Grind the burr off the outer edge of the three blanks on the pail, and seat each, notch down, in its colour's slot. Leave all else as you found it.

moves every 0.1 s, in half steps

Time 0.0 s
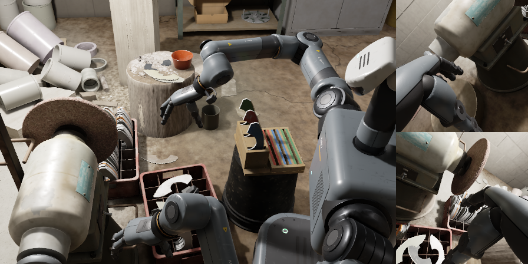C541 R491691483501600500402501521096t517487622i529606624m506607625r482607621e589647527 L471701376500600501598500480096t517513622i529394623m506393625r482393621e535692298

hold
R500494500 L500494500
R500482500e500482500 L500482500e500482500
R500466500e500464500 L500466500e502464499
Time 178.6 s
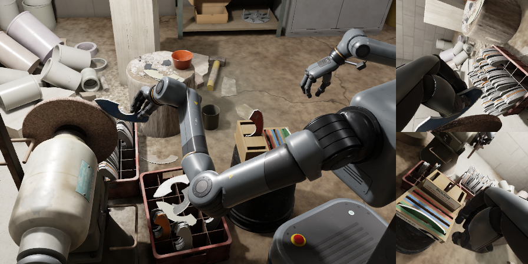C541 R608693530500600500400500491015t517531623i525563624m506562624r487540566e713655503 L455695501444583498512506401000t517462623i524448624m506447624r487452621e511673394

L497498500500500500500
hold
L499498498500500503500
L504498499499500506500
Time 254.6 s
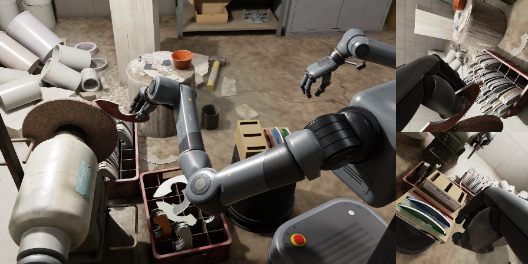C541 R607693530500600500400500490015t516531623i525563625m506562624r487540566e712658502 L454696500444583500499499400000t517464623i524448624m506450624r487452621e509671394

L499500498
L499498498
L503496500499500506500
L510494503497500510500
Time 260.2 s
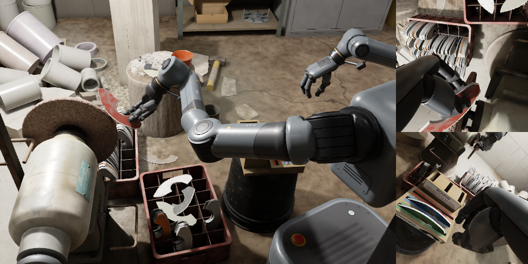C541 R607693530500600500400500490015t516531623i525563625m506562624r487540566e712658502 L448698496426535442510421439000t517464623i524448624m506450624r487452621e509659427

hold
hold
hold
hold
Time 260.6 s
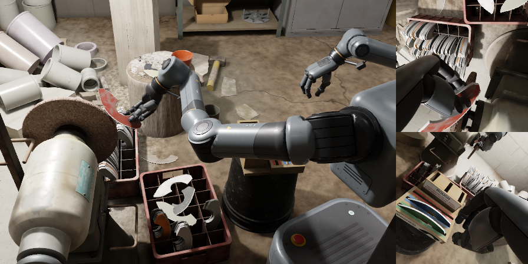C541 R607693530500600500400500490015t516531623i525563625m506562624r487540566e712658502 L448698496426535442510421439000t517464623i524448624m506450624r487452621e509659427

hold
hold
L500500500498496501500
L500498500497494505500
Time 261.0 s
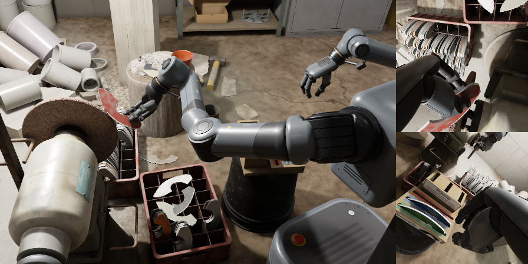C541 R607693530500600500400500490015t516531623i525563625m506562624r487540566e712658502 L448698496427534441511421440000t517464623i524448624m506450624r487452621e510659427

hold
L501500502
hold
hold
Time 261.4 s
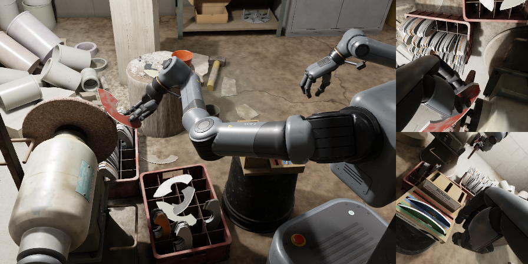C541 R607693530500600500400500490015t516531623i525563625m506562624r487540566e712658502 L448698496427533440513420441000t517464623i524448624m506450624r487452621e510659428

hold
Lt503469485m500516489
hold
hold
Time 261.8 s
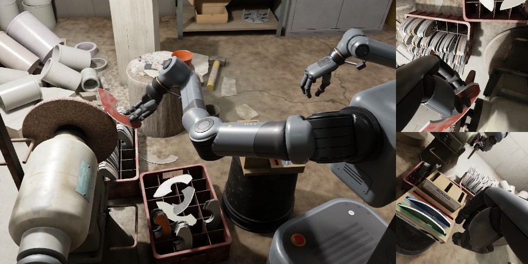C541 R607693530500600500400500490015t516531623i525563625m506562624r487540566e712658502 L448698496427533440513420441000t517464623i524448624m506450624r487452621e510659428

hold
hold
hold
L497500502502500499500
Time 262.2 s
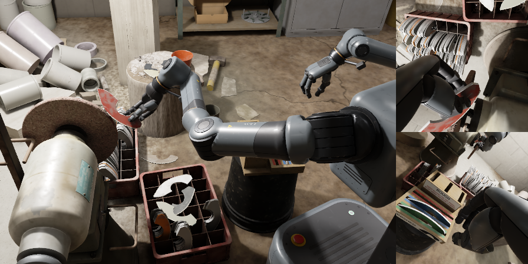C541 R607693530500600500400500490015t516531623i525563625m506562624r487540566e712658502 L448698496427533440513420441000t517464623i524448624m506450624r487452621e510659428

L494498505504500499500
L492498506504500502500
L492498506
L495498504500500503500
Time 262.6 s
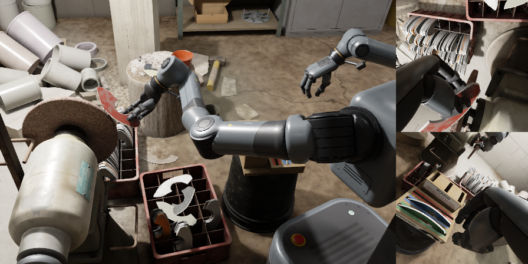C541 R607693530500600500400500490015t516531623i525563625m506562624r487540566e712658502 L447698498427534441513422439000t517464623i524448624m506450624r487452621e510659429

hold
hold
hold
hold
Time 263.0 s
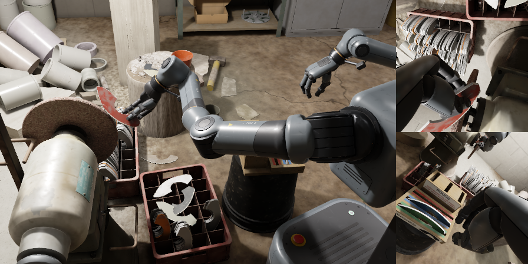C541 R607693530500600500400500490015t516531623i525563625m506562624r487540566e712658502 L447698498427533441514422439000t517464623i524448624m506450624r487452621e511659430

hold
hold
hold
hold
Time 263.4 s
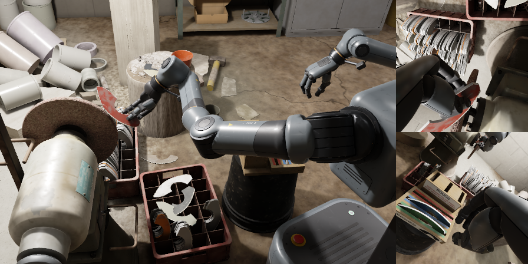C541 R607693530500600500400500490015t516531623i525563625m506562624r487540566e712658502 L447698498427533441514422439000t517464623i524448624m506450624r487452621e510659429

hold
hold
L498500501
L497500502500498500500
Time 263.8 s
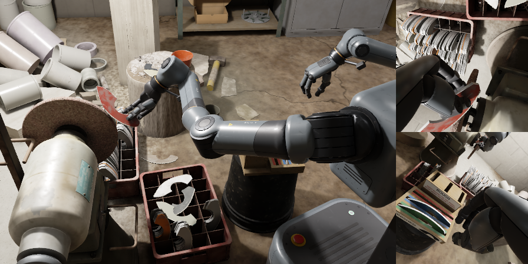C541 R607693530500600500400500490015t516531623i525563625m506562624r487540566e712658502 L447698498427533440514422440000t517464623i524448624m506450624r487452621e511659430

hold
L498498501m500516491r500505497
hold
L500500500
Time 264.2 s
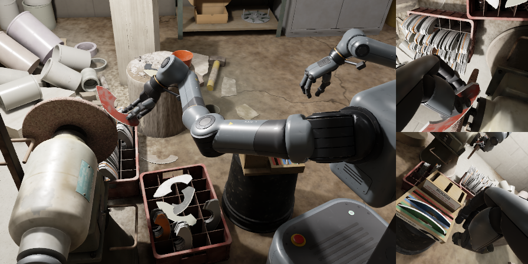C541 R607693530500600500400500490015t516531623i525563625m506562624r487540566e712658502 L446697498427533440514422440000t517464623i524448624m506450624r488455620e511658431

L502500499
hold
L502500499
hold
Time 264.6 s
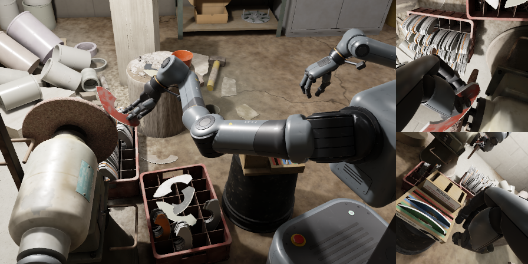C541 R607693530500600500400500490015t516531623i525563625m506562624r487540566e712658502 L447698498427533440514422440000t517464623i524448624m506450624r488455619e511658430

hold
hold
hold
hold
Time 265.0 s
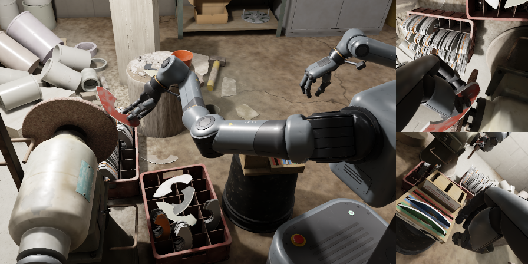C541 R607693530500600500400500490015t516531623i525563625m506562624r487540566e712658502 L447698498427533440514422440000t517464623i524448624m506450624r488455619e511659430

hold
hold
hold
hold
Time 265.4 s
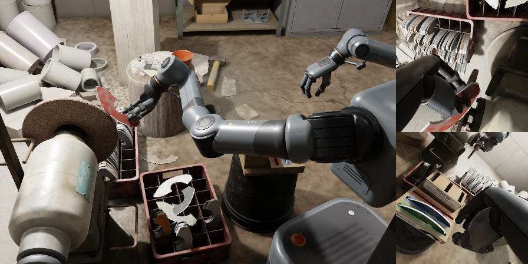C541 R607693530500600500400500490015t516531623i525563625m506562624r487540566e712658502 L447698498427533440514422440000t517464623i524448624m506450624r488455619e511658430

hold
Lt504469486i499518491m500516490r500501499
L503498500497504500500
L506496501494510502500
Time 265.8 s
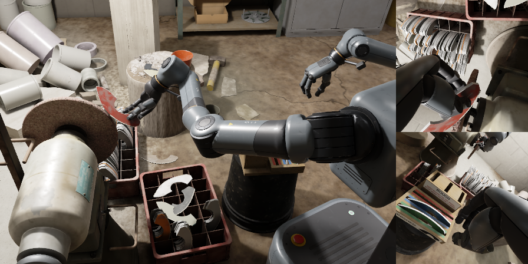C541 R607693530500600500400500490015t516531623i525563625m506562624r487540566e712658502 L447697498426532441513421440000t517464623i524449624m506450624r488455619e511658430

L501500502493514511500
L493504501494516518500
L486506498490520523500
L483508498488522527500
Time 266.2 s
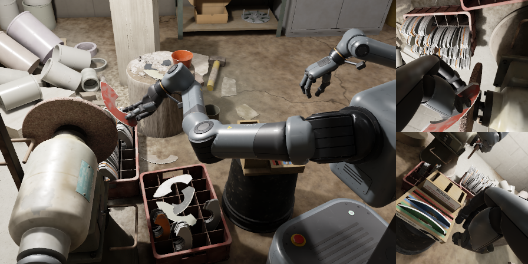C541 R607693530500600500400500490015t516531623i525563625m506562624r487540566e712658502 L445698499415517450517419444000t517464623i524449624m506450624r488456619e510660426

L482508499490520526500
L483508498492516519500
L488504497496508511500
L493502498500500503500
